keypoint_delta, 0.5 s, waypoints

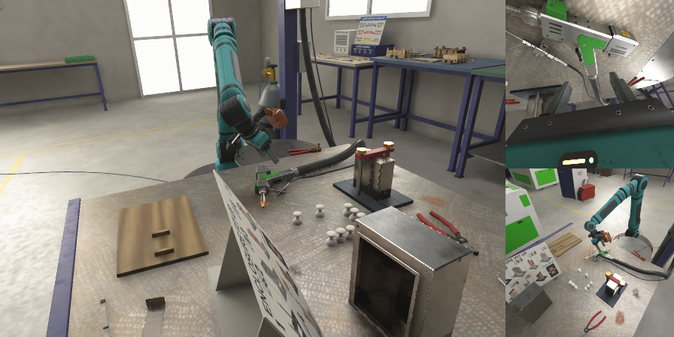R 35 449 1117, 47 84 28, -53 1 85, 70. Camera 562, -2 40 91, 100 5 0

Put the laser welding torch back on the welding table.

R500464499499501501499500501
